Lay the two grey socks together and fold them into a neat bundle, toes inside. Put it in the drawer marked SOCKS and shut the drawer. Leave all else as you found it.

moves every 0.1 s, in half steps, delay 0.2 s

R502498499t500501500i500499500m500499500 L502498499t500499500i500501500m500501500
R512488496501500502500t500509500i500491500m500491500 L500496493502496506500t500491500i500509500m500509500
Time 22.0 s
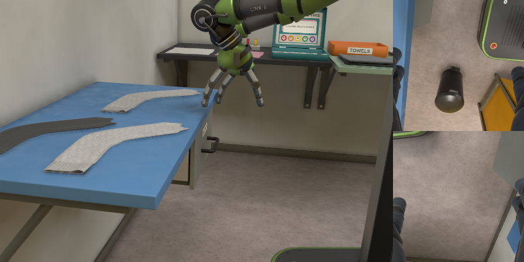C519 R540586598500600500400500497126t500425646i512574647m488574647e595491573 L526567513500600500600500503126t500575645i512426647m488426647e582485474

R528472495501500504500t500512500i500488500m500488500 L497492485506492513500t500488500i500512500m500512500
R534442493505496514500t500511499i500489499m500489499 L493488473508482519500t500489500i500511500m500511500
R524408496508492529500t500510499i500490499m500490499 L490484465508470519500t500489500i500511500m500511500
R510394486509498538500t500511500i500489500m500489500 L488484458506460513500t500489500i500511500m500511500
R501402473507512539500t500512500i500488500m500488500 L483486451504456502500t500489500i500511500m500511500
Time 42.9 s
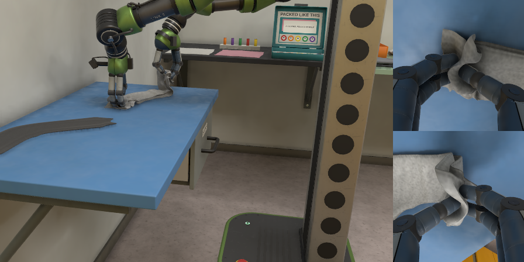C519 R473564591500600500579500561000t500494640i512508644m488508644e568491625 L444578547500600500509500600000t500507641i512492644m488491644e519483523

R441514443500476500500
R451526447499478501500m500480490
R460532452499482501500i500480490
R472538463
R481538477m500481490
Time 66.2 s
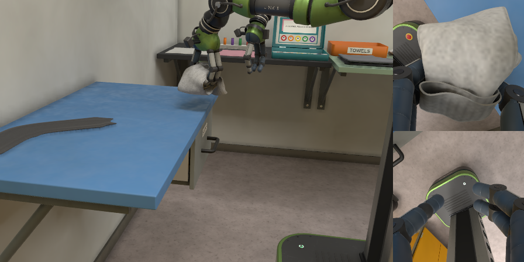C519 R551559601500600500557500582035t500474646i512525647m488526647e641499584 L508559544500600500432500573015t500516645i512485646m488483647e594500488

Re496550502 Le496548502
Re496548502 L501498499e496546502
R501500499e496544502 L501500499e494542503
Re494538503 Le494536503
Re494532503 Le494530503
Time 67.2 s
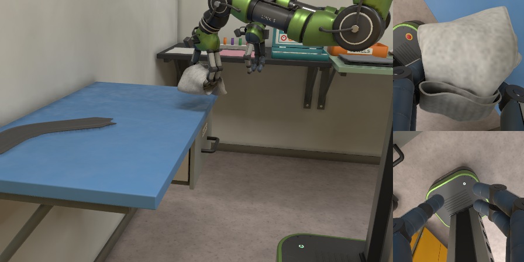C519 R551559601500600500557500582035t500474646i512525647m488526647e640515584 L508559544500600500432500573015t500516645i512485646m488483647e594516488

hold
R523512496
R541526489501498501500t500499500i500501500
R542540476507486504500
R527548462516470507500
R506552453524452509500
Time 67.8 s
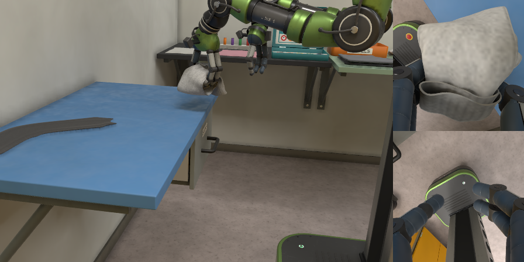C519 R555562600500600500556500583035t500473646i512525647m488526647e646514582 L507559544500600500432500573015t500516645i512485646m488483647e593516488

R489550451529440513500
R477550448533434515500
R471550446534432516500
R469550443534432516500
R471550443532432516500
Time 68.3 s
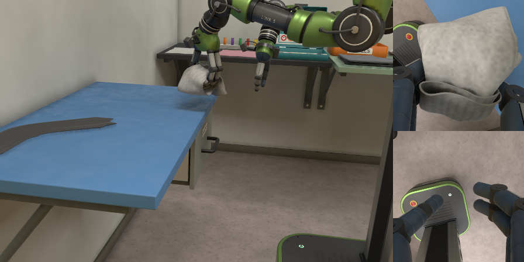C519 R553573590488597519519484597036t500473646i512526647m488526647e649513589 L507559544500600500432500573015t500516645i512485646m488483647e593516488

R470550444532432516500
R470550444532432516500
R470552444534432516500
R470552444534432516500
R471552446533432515500
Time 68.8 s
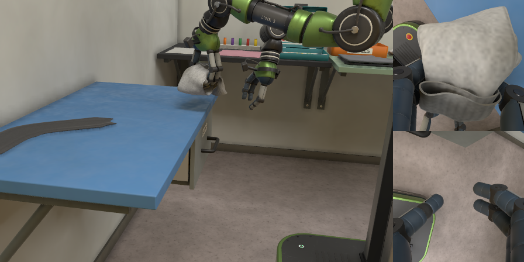C519 R545585578463588531473458586036t500473646i512526647m488526647e643515596 L508559544500600500432500573015t500516645i512485646m488483647e593516488

R470552447533432515500
R470552447533432515500
R470550447533432515500
R472546451532436513500
R475542457527442512500
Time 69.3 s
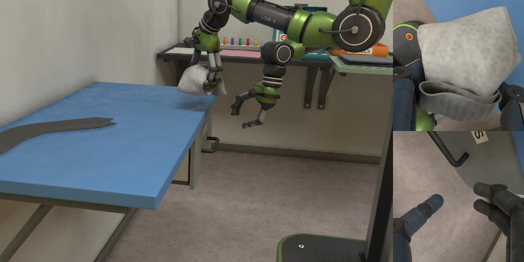C519 R537597566437573527442434547036t500473646i512526647m488526647e634516596 L507559544500600500432500573015t500516645i512485646m488483647e593516488

R481532468522456509500
R489522479514472505500
R495510487506486503500
R500502494501494501500
hold
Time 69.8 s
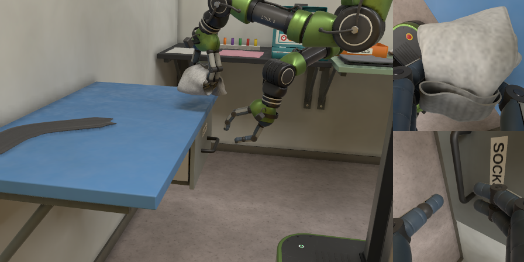C519 R532604558425564514437424512036t500473646i512526647m488526647e628517593 L507559544500600500432500573015t500516645i512485646m488483647e594516488

hold
R501500501
R499502501t500504500i500496500m500495500
R483514503t500505500i500495500
R465528505t500505500i500495500m500495500
R446542507t500504499i500497499m500496499
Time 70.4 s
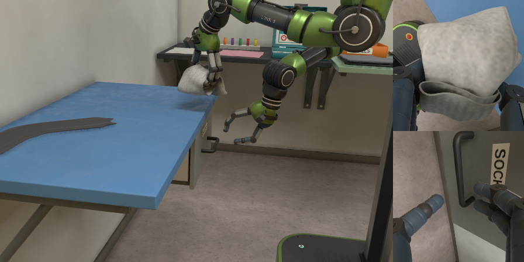C519 R532605557424564513437423511032t500475646i512524647m488523647e627517593 L508559544500600500432500573015t500516645i512485646m488483647e594516488

R438548508t500512496i500491497m500491497
R441546507t500501500i500499500m500500501
R453536506t500497501m500502501
R473522505m500504501
hold
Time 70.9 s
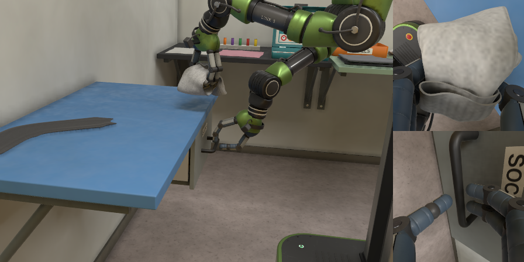C519 R519615559424564513437423511018t500483644i512517645m488517646e613516585 L507559544500600500432500573015t500516645i512485646m488483647e594516488

hold
Rt500503500i500497500m500496500
Rt500504500i500496500m500495500
Rt500504500i500496500m500495500
Rt500504500i500496500m500495500
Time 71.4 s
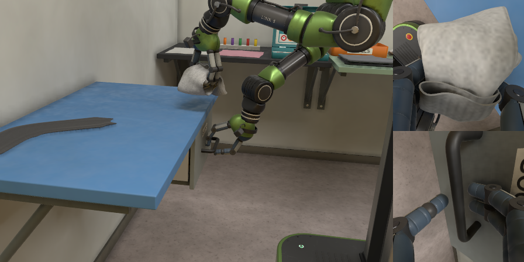C519 R517616560424564513437423511021t500480645i512518646m488518647e611516584 L508559544500600500432500573015t500516645i512485646m488483647e594516488

Rt500504500i500496500m500495500
Rt500504500i500496500m500495500
Rt500504500i500496500m500495500
Rt500504500i500496500m500495500
Rt500504500i500496500m500495500
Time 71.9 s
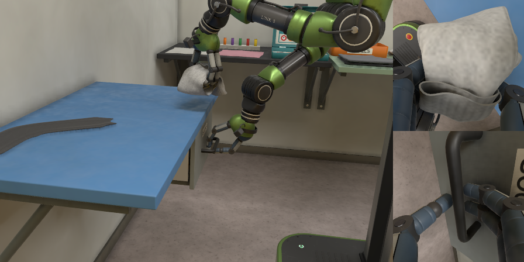C519 R517616560424564513437423511008t500487645i512512646m488511647e611516584 L507559544500600500432500573015t500516645i512485646m488483647e594516488

Rt500504500i500496500m500495500
Rt500504500i500496500m500497500
Rt500501500i500499500m500499500
Rt500508497i500494498m500493497
Rt500518490i500485493m500484492
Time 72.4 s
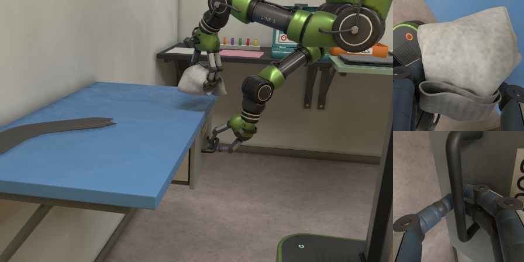C519 R517616560424564513437423511000t500493645i512507646m488505647e611516584 L507559544500600500432500573015t500516645i512485646m488483647e594516488

Rt500527482i500478488m500477487
Rt500527481i500479487m500476486
R504498498i500480488 L503498500
R524496495 L507498501500504500500
R549496491 L514500502500508500500
